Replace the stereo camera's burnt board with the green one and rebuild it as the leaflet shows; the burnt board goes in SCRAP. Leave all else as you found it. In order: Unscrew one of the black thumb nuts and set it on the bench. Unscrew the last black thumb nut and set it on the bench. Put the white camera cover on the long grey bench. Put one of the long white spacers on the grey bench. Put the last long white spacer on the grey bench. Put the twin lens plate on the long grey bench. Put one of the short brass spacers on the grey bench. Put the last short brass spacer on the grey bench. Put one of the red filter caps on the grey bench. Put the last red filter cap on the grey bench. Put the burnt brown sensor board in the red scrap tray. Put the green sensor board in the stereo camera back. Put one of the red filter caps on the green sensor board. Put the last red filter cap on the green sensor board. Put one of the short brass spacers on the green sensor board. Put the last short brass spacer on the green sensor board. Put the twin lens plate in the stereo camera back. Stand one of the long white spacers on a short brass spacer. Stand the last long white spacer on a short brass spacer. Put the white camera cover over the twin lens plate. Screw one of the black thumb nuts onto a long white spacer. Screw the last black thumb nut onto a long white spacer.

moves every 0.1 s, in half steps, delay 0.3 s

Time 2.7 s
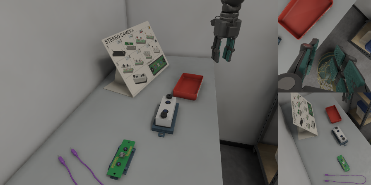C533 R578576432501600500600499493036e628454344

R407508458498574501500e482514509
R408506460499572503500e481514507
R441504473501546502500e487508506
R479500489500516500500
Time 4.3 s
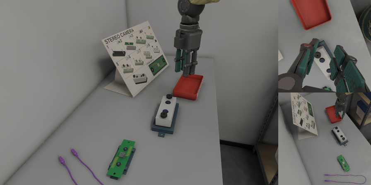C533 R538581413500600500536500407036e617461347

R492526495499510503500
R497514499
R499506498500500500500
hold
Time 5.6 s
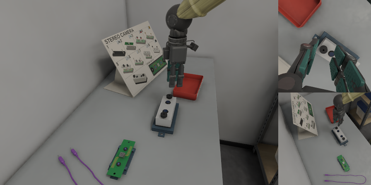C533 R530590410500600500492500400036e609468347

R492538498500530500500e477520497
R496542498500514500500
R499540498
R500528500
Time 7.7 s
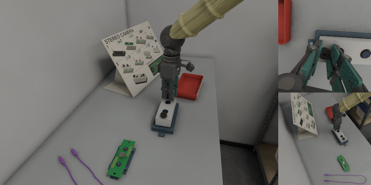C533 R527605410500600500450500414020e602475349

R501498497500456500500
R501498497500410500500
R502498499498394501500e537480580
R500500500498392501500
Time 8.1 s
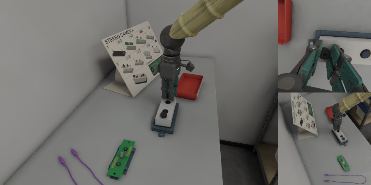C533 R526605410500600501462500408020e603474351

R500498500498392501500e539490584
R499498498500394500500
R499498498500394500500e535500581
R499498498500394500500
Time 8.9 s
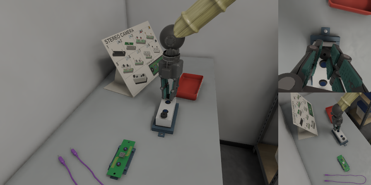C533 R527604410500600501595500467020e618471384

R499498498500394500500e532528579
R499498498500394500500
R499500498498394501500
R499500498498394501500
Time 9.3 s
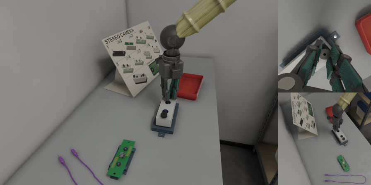C533 R527604410500600501588500547020e624476400

R499500498498394501500e525540569
R499500498500394500500
R499500498498394501500e522544559
R501500497498394501500
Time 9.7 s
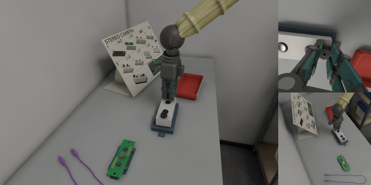C533 R527604410500600501526499596020e630483415

R499500498500394500500e519544551
R499500498500392500500
R499500498498392501500
R499500498498394501500e514540538
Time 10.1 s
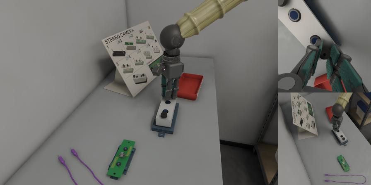C533 R527604410500600501448500585020e634492426

R499500498500394500500
R499500498500394500500e511540533
R499500498501394502500
R499500498501392502500e509536527
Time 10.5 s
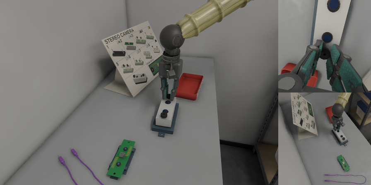C533 R527604410500600500402500520020e636501434

R499500498500392500500
R499500498500394500500
R499500498500396500500e508534521
R499500498500396500500
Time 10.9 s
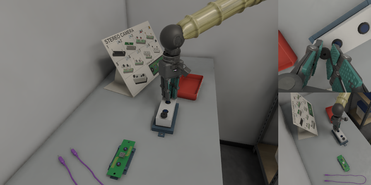C533 R527604410500600500418500442020e638509440

R500500500498398501500
R499500498498402501500e506530517
R499498498501434502500
R499500498501474502500
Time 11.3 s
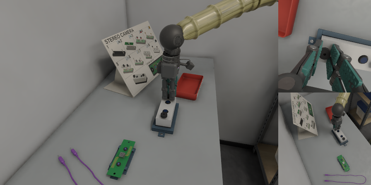C533 R527604410500600500484500401020e639515444

hold
R499500498500500500500
hold
R499500498500504500515
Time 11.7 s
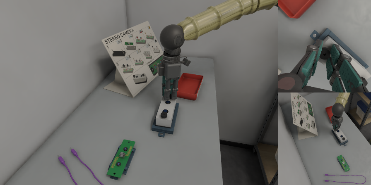C533 R527604410500600500514500401020e639518445

R499500498500536500500
R499498498500576500500e499480491
R501498497500598500500
R502500499500606500500
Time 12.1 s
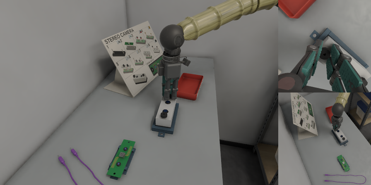C533 R526604410500600500503500400033e639517445

R500498500500606500500e499470482
R500498500500606500500
R500498500500606500500e496470481
R501498497500606500500
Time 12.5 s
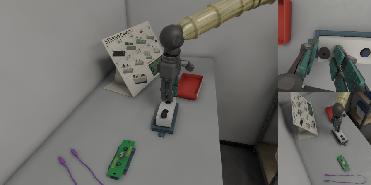C533 R526604410500600500432500427035e638511441

R501498497500606500500e495466477
R499498498500606500500
R500498500500606500500
R500498500500606500500e492460467
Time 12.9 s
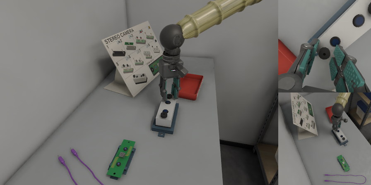C533 R527604410500600500400500499035e637504436

R501498497500606500500
R500500500500606500500e489462462
R500500500500606500500
R499498498500606500500e486460457
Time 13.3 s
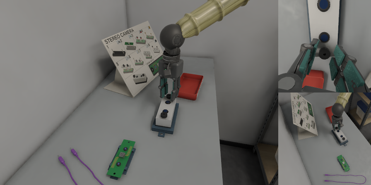C533 R527604410500600500430500572035e635495429

R501498497500606500500
R502500499500606500500
R500500500500606500500e480464444
R499498498500606500500
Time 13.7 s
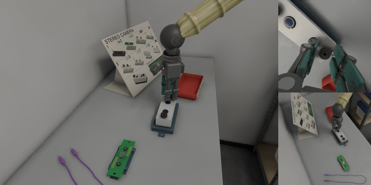C533 R527604410500600500504500600035e631486419

R500498500500606500500
R500498500500606500500e475468436
R500498500500606500500
R500498500500606500500
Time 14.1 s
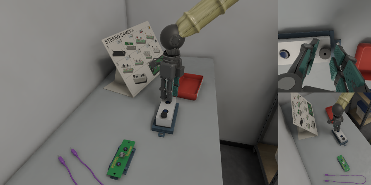C533 R527604410500600500576500565035e626478405

R501500497499606498500e472480431
R501498497500606500500
R501498502500606500500
R500498500500606500500e470492427
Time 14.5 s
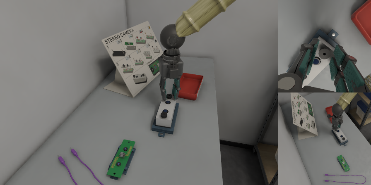C533 R526604409500600500599500490035e620472390

R499500498500606500500
R500502500500606500500
R500500500500604500500e467504426
R502500499500604500500
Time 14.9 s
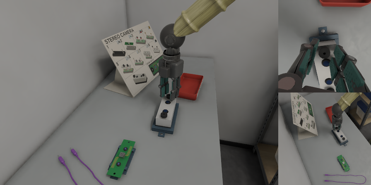C533 R527604410500600500560500420035e614470374

R502500499500606500500
R500500500500604500482e465516427
R499500498500576500500
R500500500500536500500
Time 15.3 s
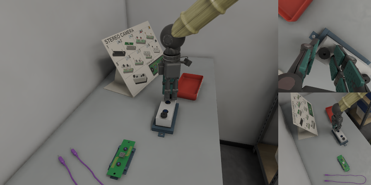C533 R527604410499600500484500401035e606472357

R500502500500478500500
R500500500502426499500e523486554
R500502500500398500495
R500502500500392500500
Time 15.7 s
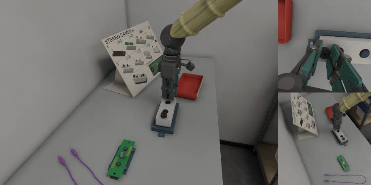C533 R527604410499600500458500409020e604473352

R501502497500392500500
R501502497500392500500e536496583
R499502498500392500500
R499502498497392499500
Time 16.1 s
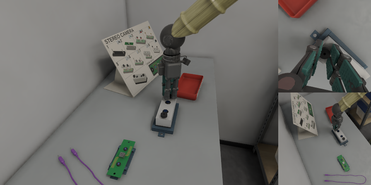C533 R527604410500600501535501406020e610470367

R499502498497394499500
R501502497498394501500e536514586
R501502497498392501500
R499502498497392499500
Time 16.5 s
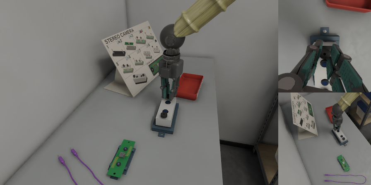C533 R527604410500600501592500461019e618471383

R499502498499392498500e531530582
R499502498500392500500
R499502498498394501500
R499502498497394499500e526540571
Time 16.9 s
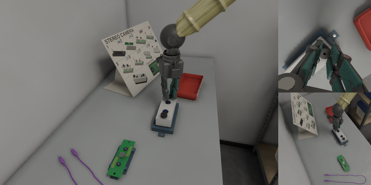C533 R527604410500600501591500541019e624475400

R499502498500392500500
R501502497500392500500e523544565
R501502497500392500500
R499502498497392499500
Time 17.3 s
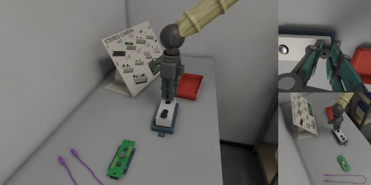C533 R527604410500600501532499595019e630483414

R499502498499394498500e515546552
R499502498500394500500
R501502497498392501500
R501502497498392501500e512544539
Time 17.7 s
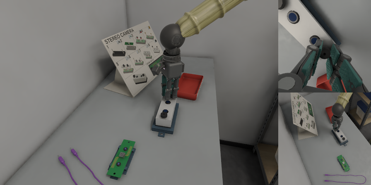C533 R527604410500600501453499588019e634492426

R499502498500394500500
R499502498500394500500e509544534
R499502498500392500500
R499502498500392500500e508540528
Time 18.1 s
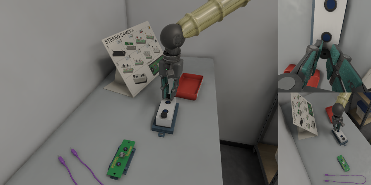C533 R527604410500600500404500526019e636501434

R499502498500394500500
R499502498500394500500e505538523
R499502498500394500500
R501502497500396500500
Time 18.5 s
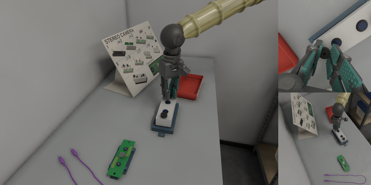C533 R527604410499600500415500448019e638509440

R501502497502398499500e502530515
R499502498502398499500
R499502498500422500500
R499502498500462500500
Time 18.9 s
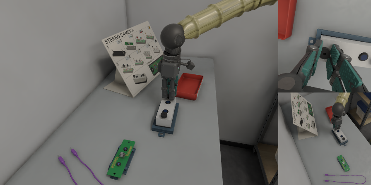C533 R527604410499600500478500402019e639516444

hold
hold
R499502498500544500515e498494497
R499502498500588500500
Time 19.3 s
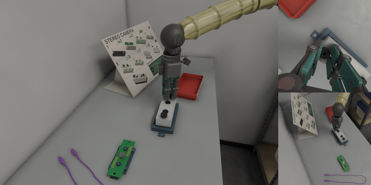C533 R527604410499600500514500401019e639518445

R500502500500604500500e497476488
R502498499500606500500
R501498497498606501500
R499498498498606501500e496470481
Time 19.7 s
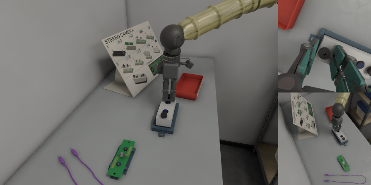C533 R526604410500600500463500407035e639515443

R500498500500606500500
R502498499500606500500e494468478
R499496498500606500500
R499498498500606500500e492466475
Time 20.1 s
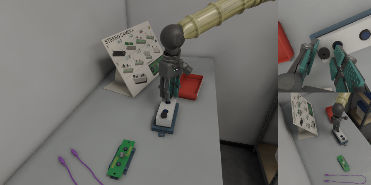C533 R527604410500600500407500463035e638507439

R499498498500606500500
R502500499500606500500
R500498500500606500500e491462466
R499498498498606501500
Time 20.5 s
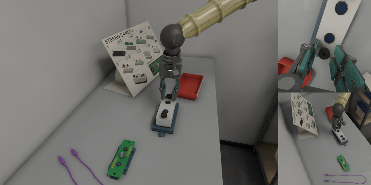C533 R527604410500600500409500542035e636500433

R500500500498606501500
R500498500500606500500e485460455
R501498497499606498500
R500500500499606498500
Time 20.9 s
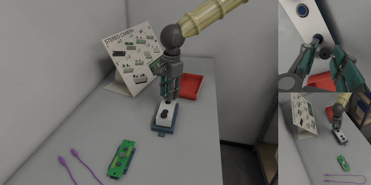C533 R527604410499600500468500595035e634491425

R500500500500606500500e479460442
R499498498500606500500
R501498497500606500500e477466439
R500498500500606500500
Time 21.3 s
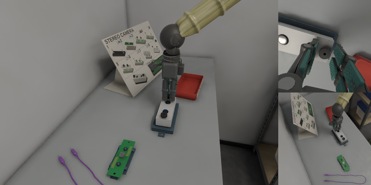C533 R527604410500600500548501588035e630482413

R500500500500606500500
R500498500500606500500e471474429
R501498497499606498500
R500498500499606498500e471482429
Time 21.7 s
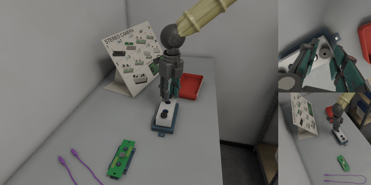C533 R527604410499600500597501526035e624475399

R500498500500606500500
R502500499500604500500
R502500499500604500500e467496426
R500500500500606500500
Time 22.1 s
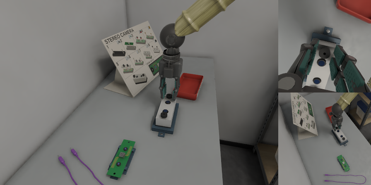C533 R527604410500600499585500447035e618471383

R500500500500606500500e466504425
R499500498501606497500
R500500500499606498500e464514426
R500500500500600500482
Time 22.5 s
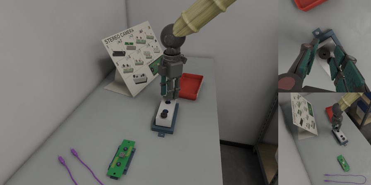C533 R527604410499600500520500402035e610470366

R502500499500568500500e479510454
hold
R500500500502468499500
R500500500502418499500e527486556
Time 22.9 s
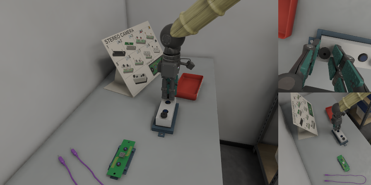C533 R527604410500600500453499412021e604473352

R500500500500396500494
R500500500498392501500
R499500498498392501500
R499502498500392500500e535498581
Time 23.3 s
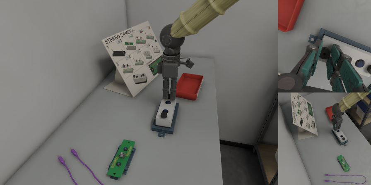C533 R527604410500600500499500400020e608471361

R499502498500394500500
R499502498498394501500
R501502497498394501500e536512586
R501502497497394499500
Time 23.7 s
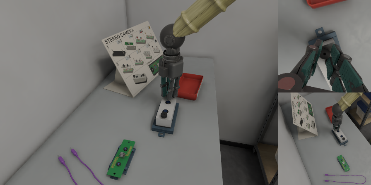C533 R527604410500600501573501431020e615470377

R499502498497394499500
R499502498497392499500e530528580
R499502498500392500500
R501502497500394500500e530534576
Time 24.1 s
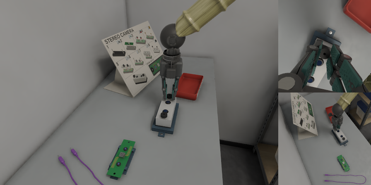C533 R527604410500600500600500506020e622473394

R501502497500394500500
R499502498497394499500
R499502498497394499500e522544566
R499502498500392500500
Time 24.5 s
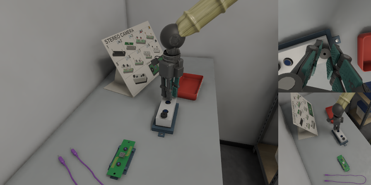C533 R527604410500600501564499577020e628480410

R501502497498392501500e521544558
R501502497498394501500
R499502498500394500500e516546549
R499502498500394500500
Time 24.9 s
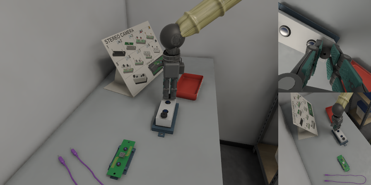C533 R527603410500600501488499599020e633489422

R501502497500394500500
R501502497500392500500e511544538
R499502498499392498500
R500502500499394498500e508542533
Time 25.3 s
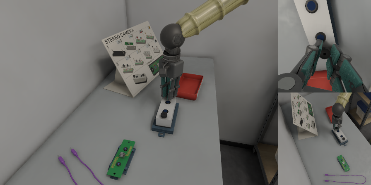C533 R527603410499600501420499559020e636497431

R502502499500394500500
R502502499500394500500e507538526
R501502497500392500500
R499502498500392500500e502534520
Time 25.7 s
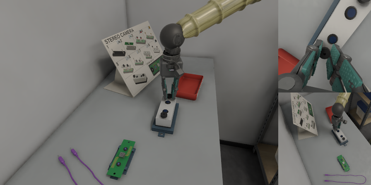C533 R527603410499600500402499482020e638506438

R499502498502396499500
R500502500502398499500e502530515
R500502500502398499500
R502502499500400500500e501528513
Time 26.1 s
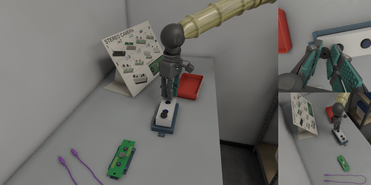C533 R527603410499600500446500416020e639513443

R501502497500430500500
R501502497500470500500
hold
hold
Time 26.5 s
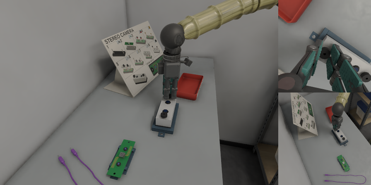C533 R527603410499600500511500401020e640518446

R500500500500500500500
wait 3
R499500498500542500514
R501502497500584500500e495480489
R501502497500600500500
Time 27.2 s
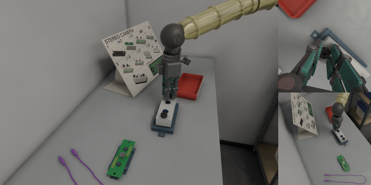C533 R527603410499600500514500401020e640519446

R499500498500602500500e495472484
R500496500500604500500
R500498500500606500500e496470481
R499498498500606500500
